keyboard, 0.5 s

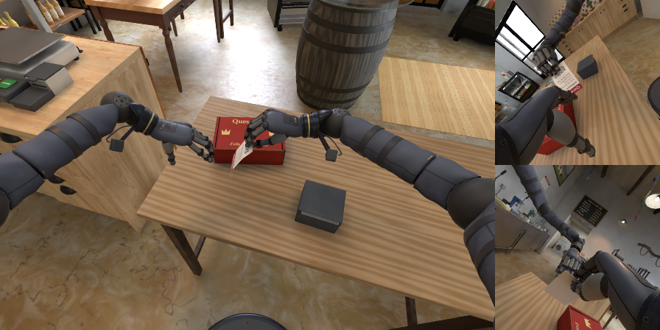R 10 471 439, -71 71 2, -71 -71 2, 0, tips 15 41 124, 21 54 125, 4 52 126, -12 50 121, -27 50 109. L -160 533 436, 21 98 -1, -98 21 3, 96, tips 15 10 124, 21 -104 125, 4 -104 125, -12 -105 122, -27 -102 104. Base. Head 0 52. Camera 1480, 0 79 62, 100 0 0

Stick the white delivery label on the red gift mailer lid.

L> s1 B 91 0 0.0
